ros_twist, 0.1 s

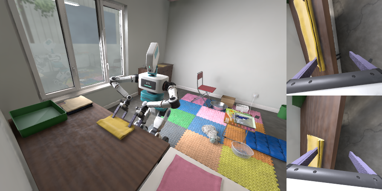R 532 -100 729, 75 0 -66, -66 0 -75, 128. L 531 123 730, 75 1 -66, -66 0 -75, 128. Base. Camera 1197 730 1478, -73 -55 -41, -61 79 3

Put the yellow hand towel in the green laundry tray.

right_twist: {linear: {x: -0.032, y: -0.003, z: 0.022}, angular: {x: -0.02, y: -0.04, z: 0.00}}
right_gripper: {position: 0.104}
left_twist: {linear: {x: -0.039, y: -0.001, z: 0.018}, angular: {x: 0.02, y: -0.06, z: 0.00}}
left_gripper: {position: 0.104}
cmd_vel: {linear: {x: 0.000, y: 0.000}, angular: {z: 0.00}}
